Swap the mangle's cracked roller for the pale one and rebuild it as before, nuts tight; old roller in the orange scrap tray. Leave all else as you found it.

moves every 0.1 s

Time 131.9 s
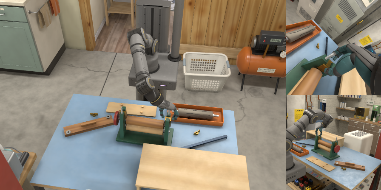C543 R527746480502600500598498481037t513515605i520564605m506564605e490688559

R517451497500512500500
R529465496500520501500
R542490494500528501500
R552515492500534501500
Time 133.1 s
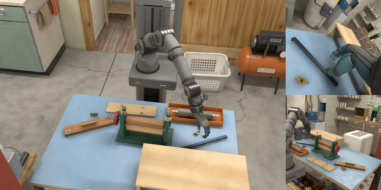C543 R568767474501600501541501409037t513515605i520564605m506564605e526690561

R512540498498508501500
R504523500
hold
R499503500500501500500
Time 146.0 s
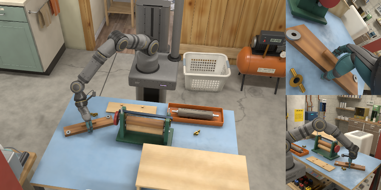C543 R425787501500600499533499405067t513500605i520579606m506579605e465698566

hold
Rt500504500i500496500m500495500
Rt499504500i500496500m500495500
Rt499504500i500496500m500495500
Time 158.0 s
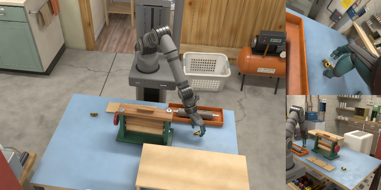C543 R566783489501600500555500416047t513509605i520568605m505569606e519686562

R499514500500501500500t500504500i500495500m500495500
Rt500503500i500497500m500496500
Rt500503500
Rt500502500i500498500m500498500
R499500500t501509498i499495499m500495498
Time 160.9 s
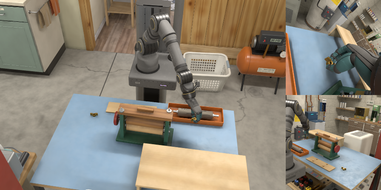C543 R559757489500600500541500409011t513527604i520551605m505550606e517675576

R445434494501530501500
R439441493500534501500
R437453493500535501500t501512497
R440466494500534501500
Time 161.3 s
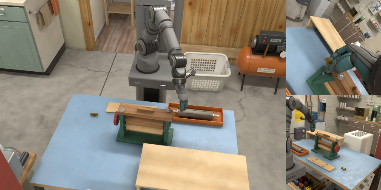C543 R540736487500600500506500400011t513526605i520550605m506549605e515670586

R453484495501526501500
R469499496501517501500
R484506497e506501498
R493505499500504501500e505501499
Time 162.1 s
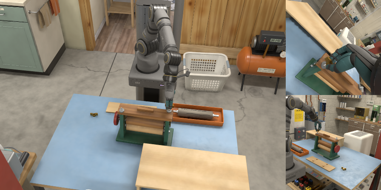C543 R527734485499600501480501402011t513527605i520550605m506549605e515670586

hold
R498501499
R498503499
R498506499
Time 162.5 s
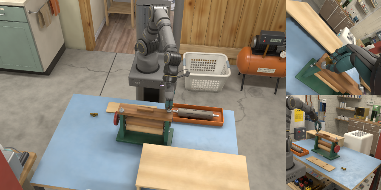C543 R527734485499600501480501402011t513527605i521551605m505549606e515670586

R499507500
R499506500
R499505500
R499505499
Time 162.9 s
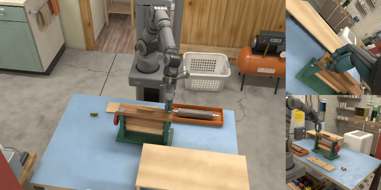C543 R527736485499600501480501402011t513527605i521551605m505549606e516670586

R499504500
R499503500
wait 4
Rt500505499i499498499m500498499
Rt500499500i500499500m500499500
Ri500501500m500501500
Rt500499500i500502500m500502500
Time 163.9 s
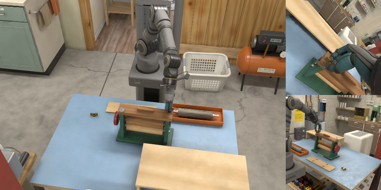C543 R527738485499600501480501402014t513525605i521551605m505550606e516670586

Rt500498500i500503500m500503500
Rt500497500i500503500m500503500
Rt500492500i500508500m500510500
Rt500489500i500512500m500514500
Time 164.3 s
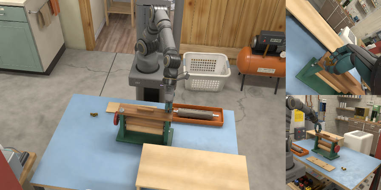C543 R527738485499600501480501402025t513520605i521557605m505556606e516670585

hold
Rt500495500
hold
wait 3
R501498498
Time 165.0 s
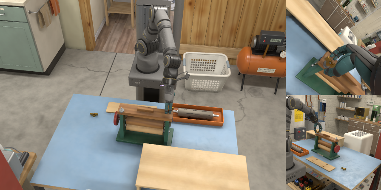C543 R527738485499600501480501402041t513513605i521566605m505566606e516670585

R504495495499500499500
R508494488
R511496479
R508499472
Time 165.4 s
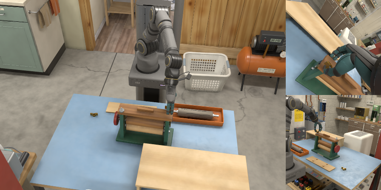C543 R529736482500600500480500402041t513513605i521566605m505566606e517671583

R501500469
R488500473
R476500482
R470500496t499505499
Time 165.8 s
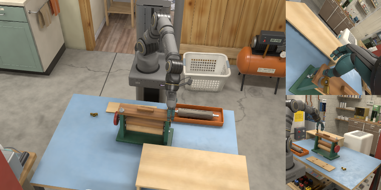C543 R529736474500600500480500402044t514509605i521566605m505566606e519675576

R471500511
R480500523t497504499
R493500530
R509500528t497500500
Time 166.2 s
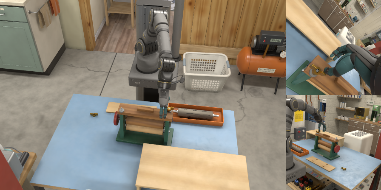C543 R521736478500600500480500402037t513517604i521566605m505566606e515672581

R522500520t498498500
R528500506t499496501
R528500491
R520500479t502495501
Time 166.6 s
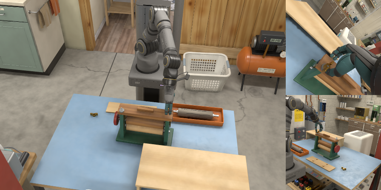C543 R527736483500600500480500402037t509516604i521566605m505566606e517671583

R509500471t504496500
R495500471t506500500
R479500477t506504500
R471500490t504506500
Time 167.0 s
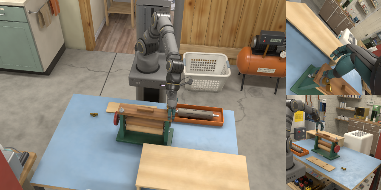C543 R530736474500600500480500402047t512507604i521566605m505566606e519675576

R469500505t502507500
R476500519t499507500
R487500528t497505500
R503500529t495502500
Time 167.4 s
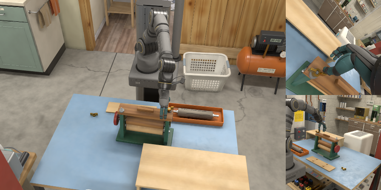C543 R521737477500600500480500402037t517517604i521566605m505566606e515672580

R518500524t495499500
R527500512t496496500
R530500497t498494500
R524500483t501493500
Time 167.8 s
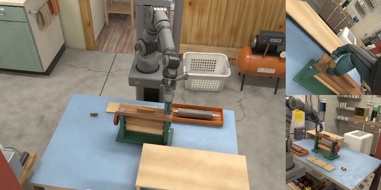C543 R527737483500600500480500402036t509517604i521566605m505566606e516671584

R514500472
R499500470t506498501
R483500473t506502501
R472500485t505504500
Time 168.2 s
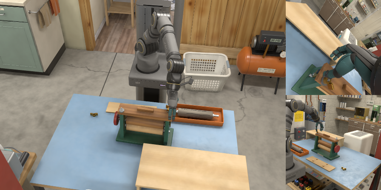C543 R529737474500600500480500402046t513507605i521566605m505566606e519675576

R468500500t502506500
R473500515t500507500
R483500526t497506500
R498500530t496503500
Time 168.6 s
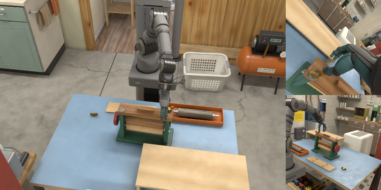C543 R521737476500600500480500402038t517515605i521566605m505566606e515673579

R513500527t495500500
R524500516t496497500
R530500502t497495500
R527500487t499494500
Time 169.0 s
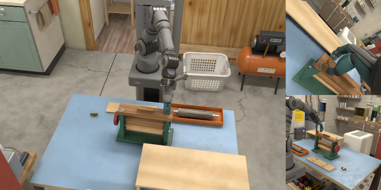C543 R526737483500600500480500402036t510517604i521566605m505566606e515671584

R518500476t502494500
R505500471t505496501
R489500471t507501501
R476500480t506504500
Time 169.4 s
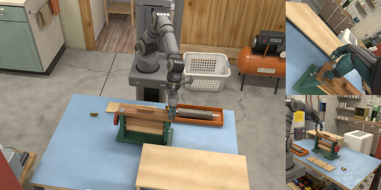C543 R530737475500600500480500402047t511506605i521566605m505566606e518675577

R469500494t504507500
R470499510t501508500
R478499523t498507500
R492500529t496504500
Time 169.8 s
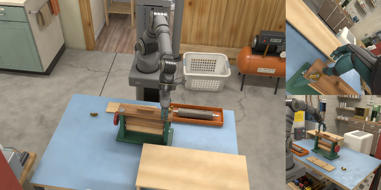C543 R521737476500600500480500402038t518515605i521566605m505566606e515673578

R508500529t495501500
R521500520t495498500
R529500507t497496500
R527500492t499494500
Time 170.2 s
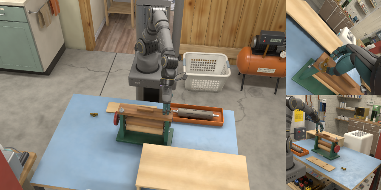C543 R526737483500600500480500402035t510519604i521566605m505566606e515670584

R520500480t501493500
R509500475t504495500
R498500477t506499500
R491500483t507503500
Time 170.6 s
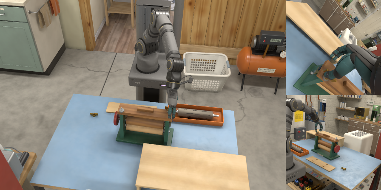C543 R530737477500600500481500402047t510506604i521566605m505566606e518674578

R488500489t505506500
R490499493t503509500
Rt501511500
R495500496t499514500
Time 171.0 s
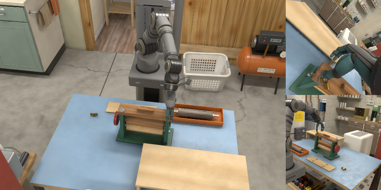C543 R528737475500600500480500402050t517504604i521566605m505566606e517674576

Rt498516500
Rt497517500
Rt496517499
Rt495517499
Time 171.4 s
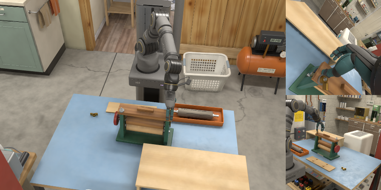C543 R528737475500600500480500402045t517509605i521566605m505566606e517674576

Rt494516498
Rt494516498
Rt494515498
Rt493514498
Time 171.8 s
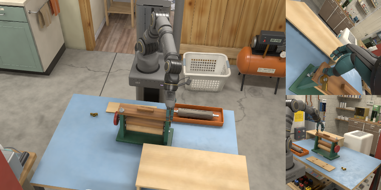C543 R528737475500600500480500402041t516513605i521566605m505566606e517674576

R500499500t493514497
R506498505t492513497
R508494506
R505488504
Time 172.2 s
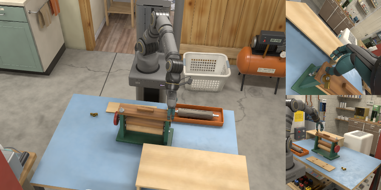C543 R530737476500600500480500402032t511521603i521566605m505566606e518674578

R496485504500499500500t497503499
R484484507500498500500t498499500
R466486514500497500500t499496501
R450488522500496500500t503491502
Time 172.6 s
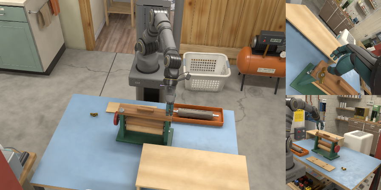C543 R526732478500600500482500402030t508523603i521566605m505566606e515672581

R436491528500496500500t504490502
R429495532500495500500t504492501
R427499533501495500500
R426502533501495500500
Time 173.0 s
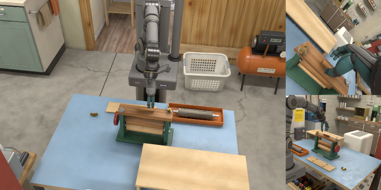C543 R504730488500600499487499401040t512514605i521566605m505566606e506667592

R426506533501495500500
R426509533500495500500
R426513533500494500500
R426516532500494500500
